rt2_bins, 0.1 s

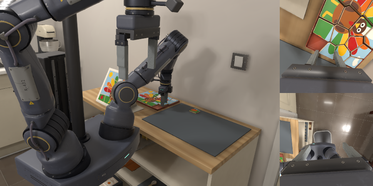R 354 -129 453, 0 0 -100, 0 -100 0, 110. L 53 628 30, -1 0 -100, -15 99 0, 52. Base. Camera 644 -571 587, -51 79 -35, 84 55 2

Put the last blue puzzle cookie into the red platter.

0 128 128 128 128 128 128 0 128 128 128 128 127 128 143 128 128 128
